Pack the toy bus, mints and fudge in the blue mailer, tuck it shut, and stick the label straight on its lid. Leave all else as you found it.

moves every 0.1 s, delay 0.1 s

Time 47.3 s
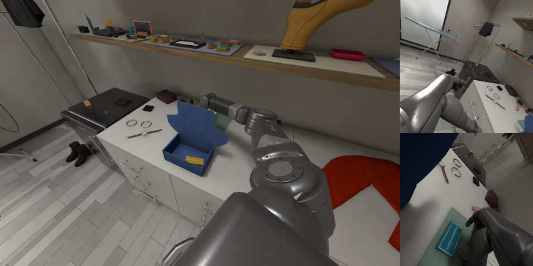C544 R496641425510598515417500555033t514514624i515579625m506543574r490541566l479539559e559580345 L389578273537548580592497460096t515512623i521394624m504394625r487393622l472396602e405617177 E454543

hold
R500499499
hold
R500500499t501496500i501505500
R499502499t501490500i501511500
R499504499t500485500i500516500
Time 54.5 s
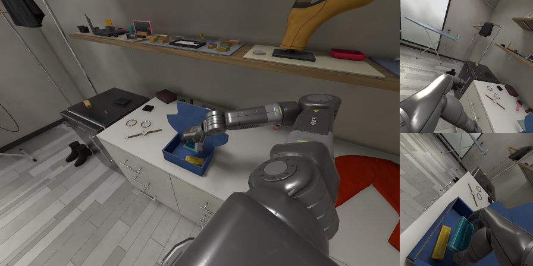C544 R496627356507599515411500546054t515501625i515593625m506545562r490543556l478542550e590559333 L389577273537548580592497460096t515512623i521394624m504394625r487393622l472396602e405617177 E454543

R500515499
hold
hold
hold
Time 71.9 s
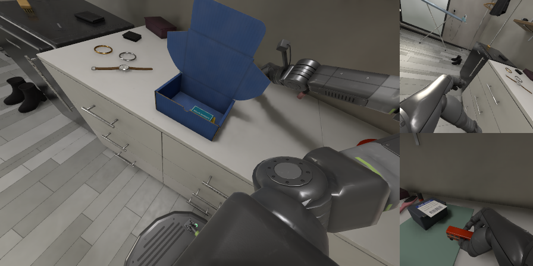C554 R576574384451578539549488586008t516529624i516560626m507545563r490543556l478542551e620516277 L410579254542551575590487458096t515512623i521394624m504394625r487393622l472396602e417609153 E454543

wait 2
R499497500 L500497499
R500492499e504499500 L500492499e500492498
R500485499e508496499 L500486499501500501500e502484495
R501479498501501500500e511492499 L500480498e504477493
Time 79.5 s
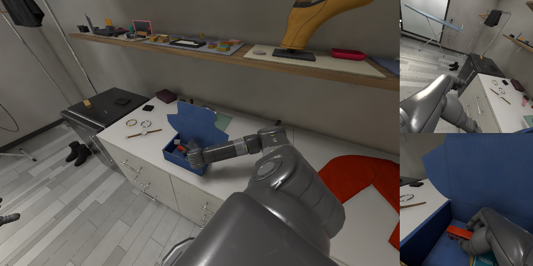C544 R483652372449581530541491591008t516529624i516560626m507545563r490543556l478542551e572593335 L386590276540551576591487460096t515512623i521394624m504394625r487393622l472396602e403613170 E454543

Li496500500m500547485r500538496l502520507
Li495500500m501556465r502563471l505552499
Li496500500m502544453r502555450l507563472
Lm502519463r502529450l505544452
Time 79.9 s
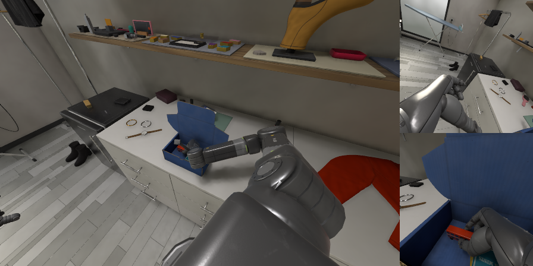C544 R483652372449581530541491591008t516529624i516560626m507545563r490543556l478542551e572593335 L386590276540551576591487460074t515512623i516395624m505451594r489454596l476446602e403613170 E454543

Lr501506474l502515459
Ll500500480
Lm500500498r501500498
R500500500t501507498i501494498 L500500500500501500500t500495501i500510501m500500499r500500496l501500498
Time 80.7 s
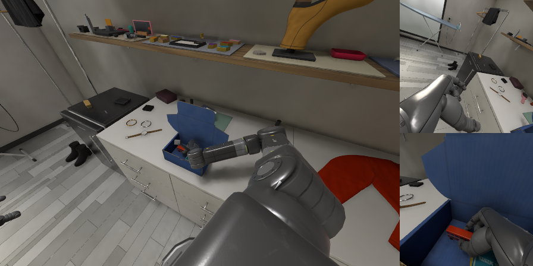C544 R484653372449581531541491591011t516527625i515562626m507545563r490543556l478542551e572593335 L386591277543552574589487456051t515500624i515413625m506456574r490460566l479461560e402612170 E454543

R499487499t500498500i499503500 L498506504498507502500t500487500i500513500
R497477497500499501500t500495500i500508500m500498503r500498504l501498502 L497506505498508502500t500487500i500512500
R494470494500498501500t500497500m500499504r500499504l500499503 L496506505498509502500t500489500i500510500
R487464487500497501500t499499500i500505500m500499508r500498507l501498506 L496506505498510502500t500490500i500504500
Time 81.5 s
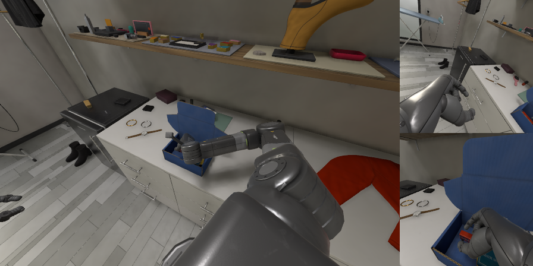C544 R475633363446580527534492594018t515524625i515570626m507543572r490541563l478540557e570590338 L384597281556558560578490438016t515476624i516434624m506456574r490460566l479461559e399609173 E454543

R466470466499492502500m500500502 L493504504500510502500t501486497i502511497m500500499r500500499l500500499
R467469468499490503500r500500502l500500501e471507506 L493504504501510503500t500499500i500499500m500499500r500501500l500501500
R468466471499488504500r500499501e475500508 L492503504502509503500t500495499i500504499m500500499
R469464473498486504500 L492503503502508503500t499506502i498492502m500500501r500500501
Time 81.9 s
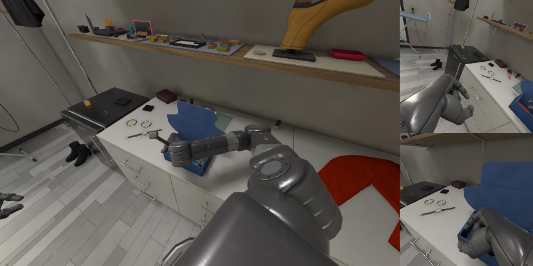C544 R460619349440578518521494598017t515524625i515570626m507543574r490541566l478540559e557594341 L381599282562560551568493427011t515472623i516436624m506456574r490460566l478461559e397608177 E454543

R469463474497483505500l501499501 L492501502502508503500
R470465474497483505500 L492501502502507502500
R472467475497485505500 L493500501502506502500
R476472478498488504500 L494500501502504502500i500499500
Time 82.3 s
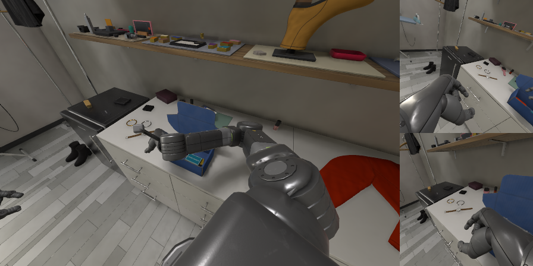C544 R448605338433575502500498600017t515524625i515570626m507543574r490540566l479539560e548593343 L378600283565560547560497420016t515475625i515432625m506456574r490460566l478461559e396607181 E454543

R483478485498491504500e487494504 L495499501502503502500
R490486491499494503500 L496499501502502501500
R497493496
R500498498500499500500
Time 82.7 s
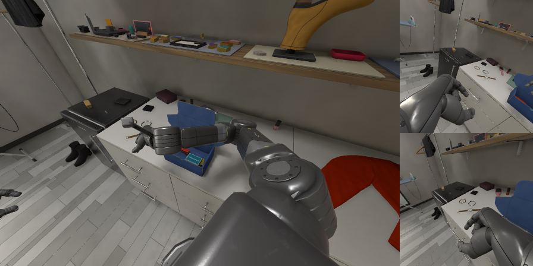C544 R442599333431572494491499600017t515524625i515570626m507543574r490540566l479539560e545591344 L376600283565560546558500418017t515476625i515431625m506456574r490460566l478461559e396607182 E454543

hold
hold
R501500500
hold
L501498499
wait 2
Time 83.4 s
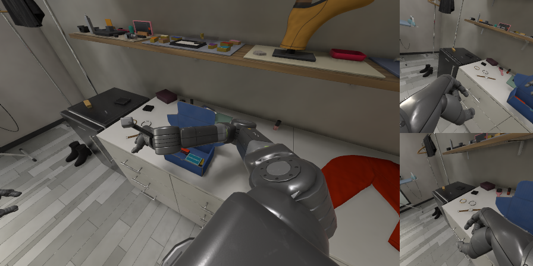C544 R442600333431572494491499600017t515524625i515570626m507543574r490540566l479539560e544591344 L376600283565560546558500418017t515476625i515431625m506456574r490460566l478461559e395607182 E454543

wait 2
B501502495
B503505487
B505508477
B506511468
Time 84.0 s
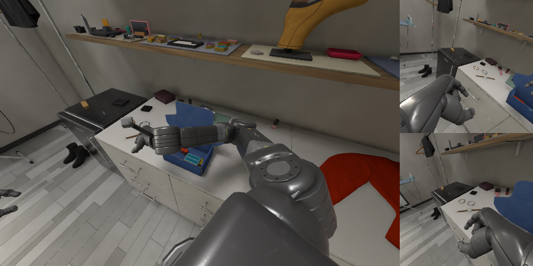C544 R442599333431572494491499600017t515524625i515570626m507543574r490540566l479539560e543591345 L376599283565560546558500418017t515476625i515431625m506456574r490460566l478461559e396607181 E454543

B508515459
B510518451
B512520443
B514522436
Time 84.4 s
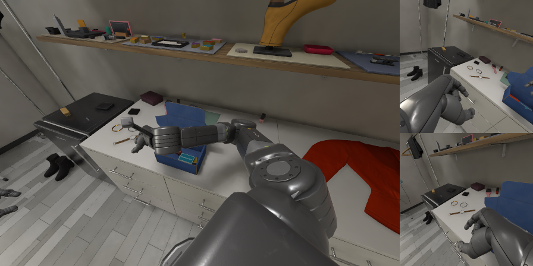C544 R442599333431572494491499600017t515524625i515570626m507543574r490540566l479539560e544591344 L376600283565560546558500418017t515476625i515431625m506456574r490460566l478461559e395607182 E454543

B516525429
B517526426
B517527421
B518528417
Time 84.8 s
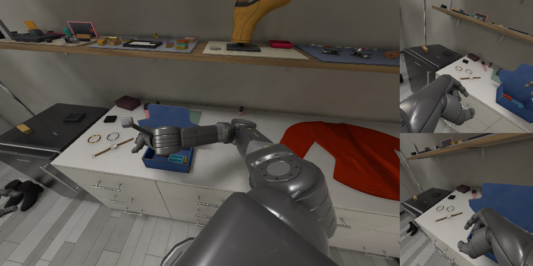C544 R442599333431572494491499600017t515524625i515570626m507543574r490540566l479539560e544591344 L376600283565560546558500418017t515476625i515431625m506456574r490460566l478461559e395607182 E454543

B519529415
B519530414
B519530414
B519529417
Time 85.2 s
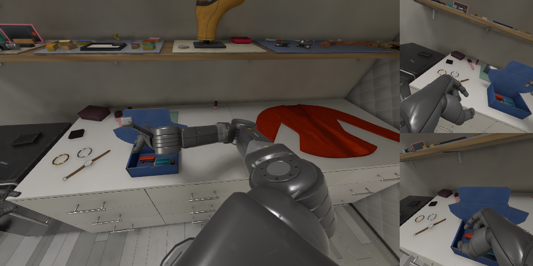C544 R443599333431572494491499600017t515524625i515570626m507543574r490540566l479539560e545591344 L376600283565560546558500418017t515476625i515431625m506456574r490460566l478461559e395607182 E454543

B518528419
B517527422
B516526426
B515524431
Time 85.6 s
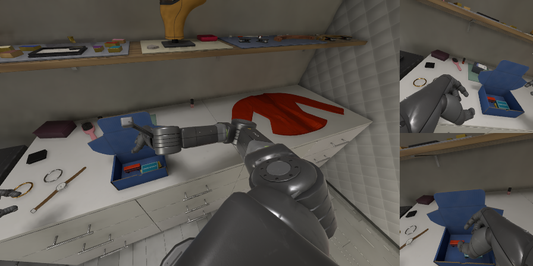C544 R443599333431572494491499600017t515524625i515570626m507543574r490540566l479539560e545591344 L376600283565560546558500418017t515476625i515431625m506456574r490460566l478461559e395607182 E454543

B513521438
B512519445
B510517453
B508514461
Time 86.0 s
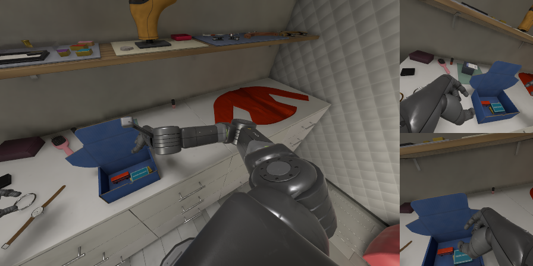C544 R443600333431572494491499600017t515524625i515570626m507543574r490540566l479539560e545591344 L376600283565560546558500418017t515476625i515431625m506456574r490460566l478461559e396607182 E454543

B506510471
B504507480
B502504490
hold
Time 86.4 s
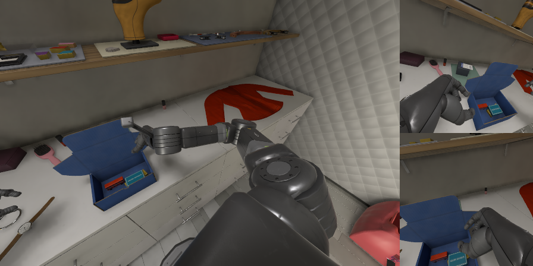C544 R443600333431572494491499600017t515524625i515570626m507543574r490540566l479539560e545591344 L376600283565560546558500418017t515476625i515431625m506456574r490460566l478461559e396607182 E454543

hold
hold
hold
hold
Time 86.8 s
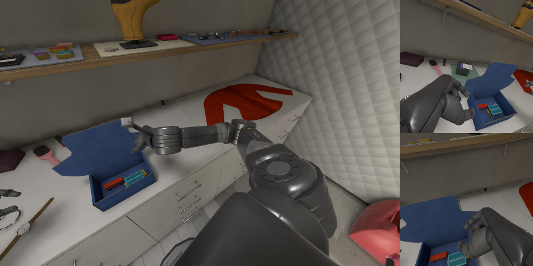C544 R442600333431572494491499600017t515524625i515570626m507543574r490540566l479539560e544591344 L376600283565560546558500418017t515476625i515431625m506456574r490460566l478461559e395607182 E454543

E503500
E521502
E551504
E585507
E611510
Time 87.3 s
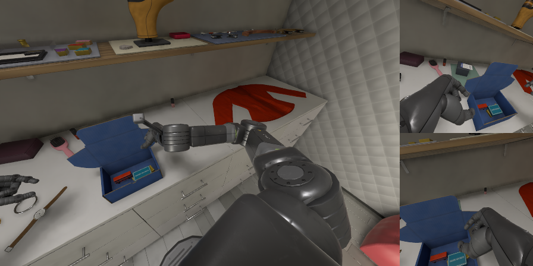C545 R455599339431572502502499600017t515524625i515570626m507543574r490540566l479539560e557591339 L383599297570560539548500412017t515476625i515431625m506456574r490460566l478461559e391607194 E461543

E621511
E613510
E586507
hold
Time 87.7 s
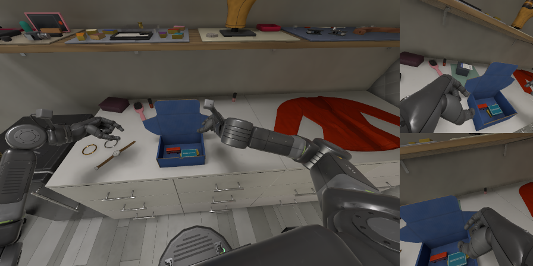C548 R516598348441572536552499586017t515524625i515570626m507543574r490540566l479539560e605590296 L433598347580560498498500400017t515476625i515431625m506456574r490460566l478461559e388606254 E491546

hold
hold
hold
hold
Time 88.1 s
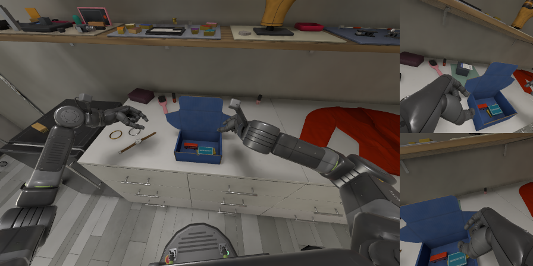C548 R526598346444572541559499581017t515524625i515570626m507543574r490540566l479539560e610590287 L443598352580560492490500401017t515476625i515431625m506456574r490460566l478461559e391606263 E495546

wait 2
R506498505499497501500t500501500i500499500 L503501506
R513497512499493502500 L505503513
R524497523498489503500 L508504521
R532498530497486503500 L509505525
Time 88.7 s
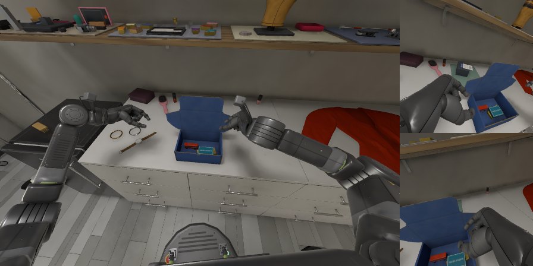C548 R530598350440572535552502585016t515525625i515569626m507543574r490540566l479539560e616586283 L444599357580560492490500401017t515476625i515431625m506456574r490460566l478461559e393606267 E495546

R540501534497483504500 L511506529
R543504533498482505500 L511507532
R543508530499482506500 L510507533
R539510528501483507500 L509506532
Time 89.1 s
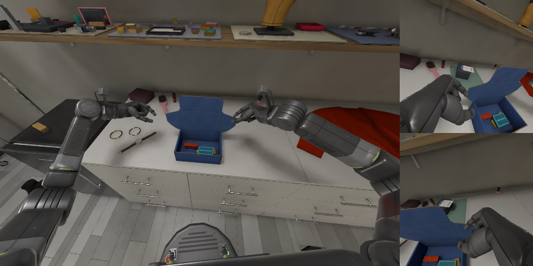C548 R543599361431570519534507594016t515525625i515569626m507543574r490540566l479539560e623580276 L448602367580560491490500401017t515476625i515431625m506456574r490460566l478461559e398605274 E495546

R531511523505485507500 L508505528
R521511517508488507500 L509505523
R510511509507491505500 L508505517501500501500
R502510505505494503500 L507505512
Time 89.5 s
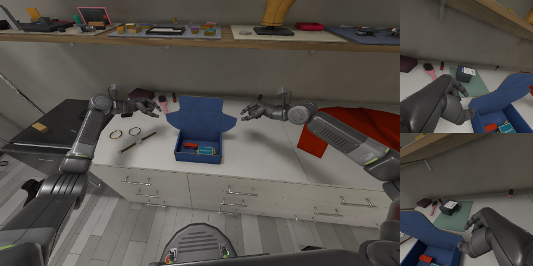C548 R554604369422561509513503599016t515525625i515569626m507543574r490540566l479539560e626579271 L452605379579560491489500401017t515476625i515431625m506456574r490460566l478461559e406601284 E495546

R498506502503497501500 L504503506
hold
R499499499501500500500
hold
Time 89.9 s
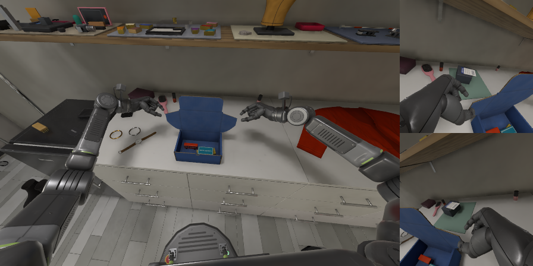C548 R554606370421560508510500599016t515525625i515569626m507543574r490540566l479539560e625580272 L453606381579561492489500401017t515476625i515431625m506456574r490460566l478461559e408600286 E495546

hold
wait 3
R499499498 L498499499
hold
hold
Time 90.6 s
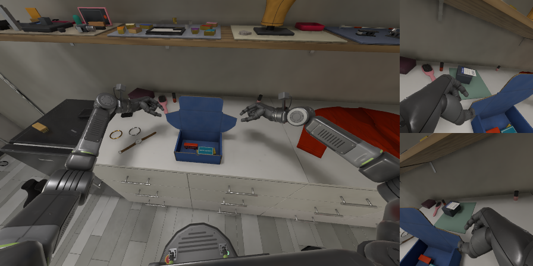C548 R554606370421560508510500599016t515525625i515569626m507543574r490540566l479539560e625580271 L453606381579561492490500401017t515476625i515431625m506456574r490460566l478461559e407600286 E495546

hold
R492503499t500503500i500495500 L507504499t500495499i500502500
R484508500t500503499i500495499e495503507 L513509498499500499500i500504500
R480511500t500508499i501491498m500500498r500501498l500500498 L518513497t500496500i500504500
R482511501500500500500t500501500i500498500m499500500r500501500l500501500 L516511498t501496499i501504499r500500499
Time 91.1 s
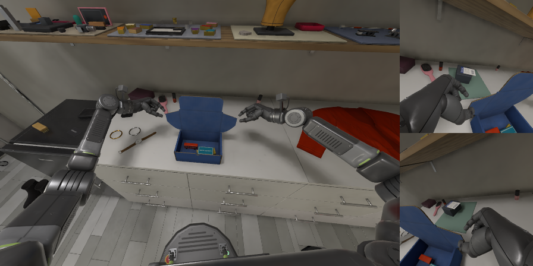C548 R551608370421560508510500599013t515527624i515566626m507543574r490540566l479539560e624581273 L455608380579560491489500401013t515472624i515432625m506456574r490460566l478461559e409601286 E495546

R484510500t500504499i500495499m500500499 L515510497t502485496i502514496m500500497r500500497l501499498
R486509500t499499501i499502501m500500501r500500501l500500501 L513509497t500497499i500503499m500500499r500500499l501500500
R491505499 L508505498t501491498i501509498m500500498r500500498l501499499
Rt500498501 Lt499508502i499493502m500500502r500500502l500500501
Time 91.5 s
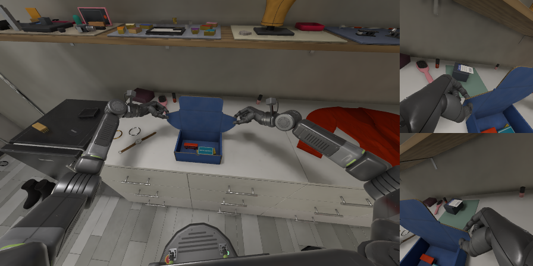C548 R545612371421560508510500599006t515531624i515561625m506543573r490541566l479540559e622584275 L461612380580560491490499401000t516462622i517443623m506456572r490460564l479461558e411604285 E495546

R498499499t500499500 L500499499t499507502i499494502l500500501
Ri500501500
hold
Rt500506500i501494500 Lt500495500i500504500
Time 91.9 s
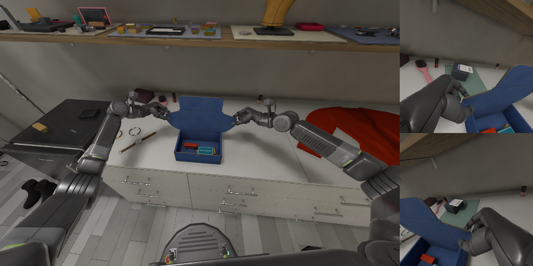C548 R544613371421560508510500599010t515529624i515564626m507543574r490541566l479539559e621584276 L462613380580560491490499401009t515470624i516436625m506456574r490460566l479461559e412605285 E495546

R499499499t500505500 L501500499t500494500
R498500499t500505500
Rt500505500i500494500 Lt500496500i500504500
Rt500505500i500494500 Lt500496500i500504500
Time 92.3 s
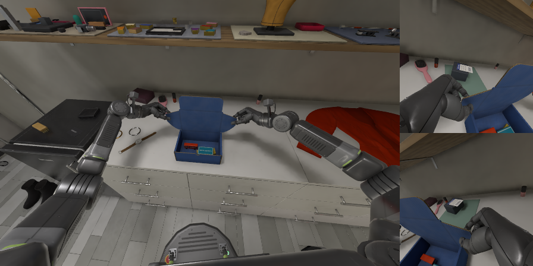C548 R543613371421560508510500599002t515534624i516558626m507543574r490541566l479539559e621585276 L463613380580560491489499401001t515465624i516440625m506456574r490460566l479461559e412605285 E495546

Rt500505500i501493500 Lt500496500i500504500
Rt500505500 Lt500496500i501505500
Rt500505500i500498499 Lt500496500i501504500
R499499498500502500500t500507497i501492497 L499499498500498500500t500499500i501505500
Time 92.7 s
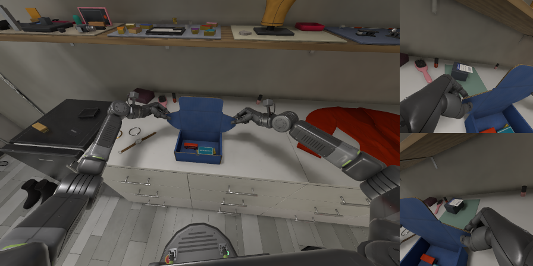C548 R543613371421560508510500599000t515538625i517553626m507543574r490541566l479539559e621585276 L463613380580560491490499401000t515461625i516445626m506456574r490460566l479461559e412605284 E495546

R498499496500506500500t501514494i502485494m500500497r500500497l500500497 L500499495500494500500t500496499i500504499r500500499
R497499493500510500500t502520491i503480492l501500497 L501500492500490500500t501489496i501510496m500500497r500500497l500500498
R495499490500513500500i503483493m500500497 L501500490500487500500t502482492i503516492l501500497
R494499489500515500500i503485493m500500497r500500497l501501498 L501499489500484500500t502481492i503517492m500500497r500500497
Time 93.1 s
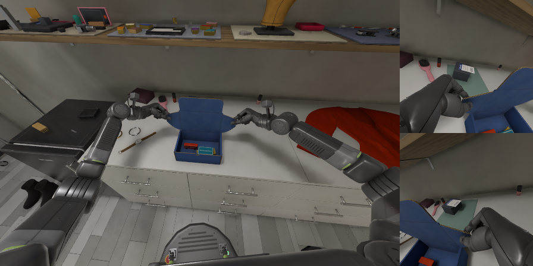C548 R543614370422560515519500598000t515538625i518549625m507543571r490540563l479539557e622586273 L463613378580560499499499400000t515460624i516447626m506456573r490460565l479461558e410609279 E495546

R493498489500517500500t503520492m500500497l501501498 L502499488500483500500t503482493i503518492m500500497r500500497l501499497
R493498489500517500500t503520492i502483492m500500497r500500497l500500498e493520494 L504499488501483500500m500500497r500500497
R493498489500517500500t504518493i503481492m500500497r500500497l500500498 L504499488500484500500m500500497r500500497l500500498
R492499490501517500500 L505499489500484500500t504485494i501520491m500500497r500500497l500500498
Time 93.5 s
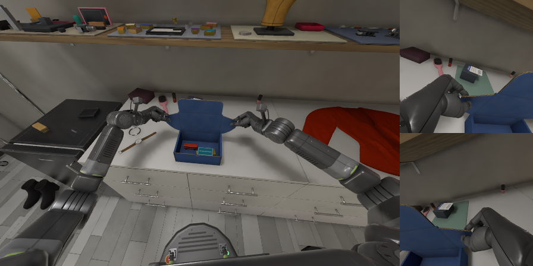C548 R542614367427561530538500592000t514540624i517552626m507543568r490540561l479540555e620592271 L463613375578560515519500402000t514457623i519446626m506456570r490460562l479460555e409613274 E495546

R491499490501517501500t506516494i502480491m500500497r500501497l500501498 L507499489500484500500
R490499490500517501500 L508499489500483499500t506487495i501520491m500500497r500499497l500499498
R489498491500517500500 L509499489500483499500
R487499492500516500500t509515494m500501498r499501498l500501498 L511500490500484500500t509487495i504519492m500500497l500499498
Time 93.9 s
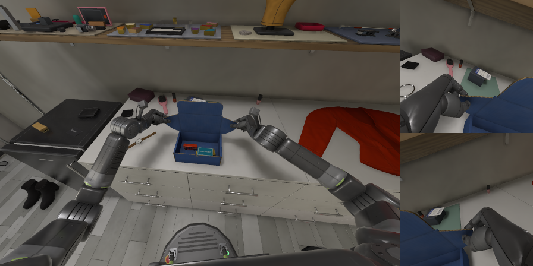C548 R541613364435560547558500581000t511542623i517553626m507543565r491541558l479541553e615600270 L464613372573561532540500408000t511456623i516445626m506456567r490460559l479460553e412619268 E495546

R486499492500516500500 L512500491500484500500
R486499492500516500500e469521511 L513500491500484500500m500499498r500499499l500499499
R486499492500517500500e468519512 L513500490500484499500e526510495
R483499492500516500500t509514495m500501499r500501500 L515500490500484500500e520506498
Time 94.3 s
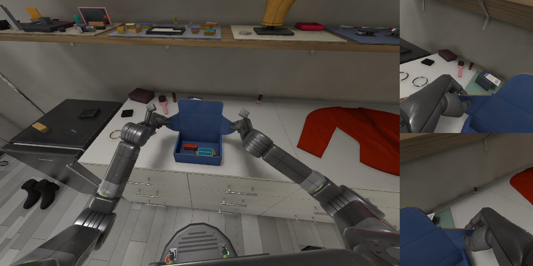C548 R538613362449561561577500564000t512543623i516554626m507544563r490542556l478542551e603610274 L466613369562560550562500422000t512456623i516444626m507456564r490459557l478459551e424626264 E495546

R480500492500516500500 L517500489500484500500t508487495r499499499e518504501
R479501492500515500500 L518500489500485500500e516502504
R480501493500513500500 L516501491500487500500e511500506
R483502495500511500500 L514502493499489500500e508498508
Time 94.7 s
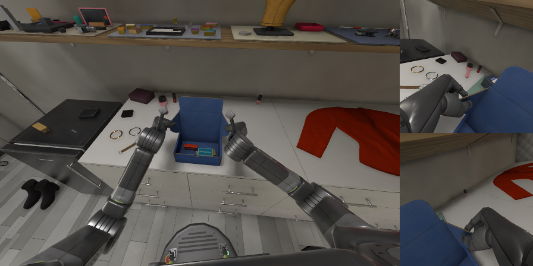C548 R533613359464560572589500545000t517541624i516553626m507545562r490543556l478542551e588617279 L471613366550560562578500437000t516458624i516445626m506455563r490458556l478458551e430627265 E495546

R486502497499509500500 L512502495499491500500e508498507
R487503496499508500500 L512503495499492500500t502484494m500500499r500499500e509498506
R487504496499508500500t502517493i504480492 L511504494499492500500e509499505
R486507494499507500500 L511506492499492500500e507499504
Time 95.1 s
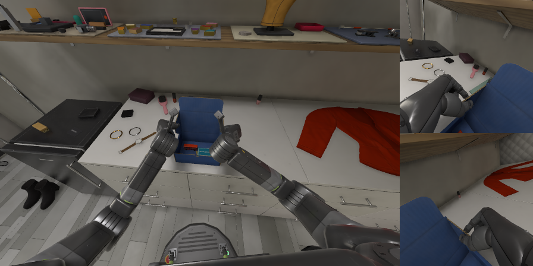C548 R529614358474560576594500533000t518540624i516553626m507545562r490543556l478542551e579619282 L474614364542560568585500448000t518459624i516445626m507455563r490458556l478458551e433627267 E495546

R486509492499506500500e473513494 L511509490499493500500e502499504
R487513488499504500500e475517484 L509513487499495500500e494499501
R490517485t499515494i504477491e482519476 L506517485t500485494i504521491e488501495
R494520485499498500500e492517472 L502520485499502500500e486503488
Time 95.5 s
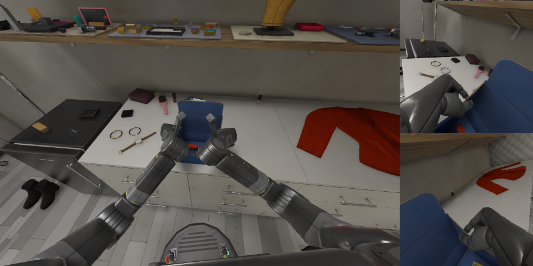C548 R526616355481559578597500524000t520541624i516555627m507545562r490543556l478542551e572623280 L477616360535560572590500456000t519458624i516444626m507455562r490457556l478458551e433626268 E495546

R497522485499495500500e498517468 L500523486498505500500
R498524487498494500500e504514470 L499524488498506499500
R499524489498494500500 L498525490498506499500e489508477
R500524492499495500500 L497525492499505500500t498485494
